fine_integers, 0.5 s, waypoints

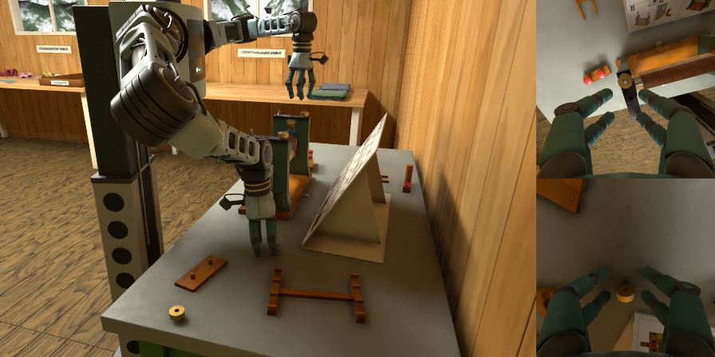R 305 -243 24, 13 0 -99, 0 100 0, 42, tips 19 -29 131, 19 29 131, -19 29 131, -19 -29 131. L 403 259 299, 0 0 -100, -52 -85 0, 32, tips 19 24 131, 19 -24 131, -19 -23 131, -19 24 131. Base. Camera 327 -1010 481, -2 93 -36, 100 2 1
30495,-24251,2375,-1,30138,-11,4182,1891,-2929,13095,1857,2873,13112,-1857,2939,13120,-1857,-2941,13114,40350,25908,29921,30198,-8550,-29,3238,1852,2416,13135,1857,-2443,13108,-1857,-2339,13107,-1857,2374,13081,0,0,0

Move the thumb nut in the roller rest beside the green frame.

30468,-24217,1624,-13,30124,-16,2043,1891,-1750,13094,1857,1627,13090,-1857,1740,13120,-1857,-1741,13114,40352,25906,29919,30199,-8550,-29,3252,1837,2469,13090,1857,-2432,13114,-1857,-2323,13132,-1857,2349,13088,10,-7,1
